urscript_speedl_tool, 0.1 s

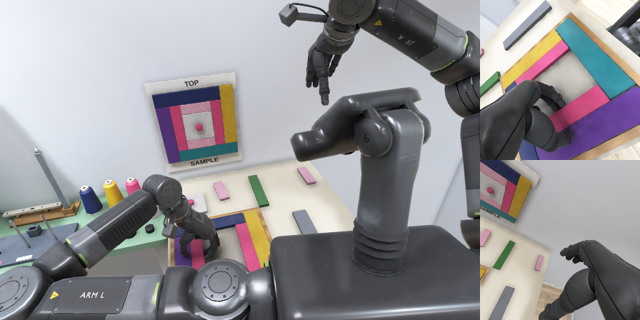R 162 228 620, 0 100 0, -3 0 100, 96, tips 15 -12 123, 21 106 124, 4 106 125, -13 107 122, -28 104 102. L -159 611 490, -28 96 -6, -94 -29 -21, 41, tips 15 -19 124, 24 -75 126, 6 -75 125, -10 -41 62, -22 -40 57. Base. Camera 640, -4 55 84, 100 7 0

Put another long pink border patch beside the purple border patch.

speedl(in_tool([0.000, 0.000, 0.000, 0.00, 0.00, 0.00]), a=5) # right
rq_move(0) # right
set_thumb([0.000, 0.000, 0.000]) # right
set_index([0.000, 0.000, 0.000]) # right
set_middle([0.000, 0.000, 0.000]) # right
set_ring([0.000, 0.000, 0.000]) # right
set_little([0.000, 0.000, 0.000]) # right
speedl(in_tool([0.004, -0.008, -0.002, 0.00, 0.00, 0.00]), a=5) # left
rq_move(147) # left
set_thumb([0.000, 0.011, 0.000]) # left
set_index([0.000, 0.000, 0.000]) # left
set_middle([0.000, -0.010, 0.001]) # left
set_ring([0.000, 0.000, 0.000]) # left
set_little([0.001, 0.003, 0.011]) # left
set_base([0.000, 0.000, 0.00])
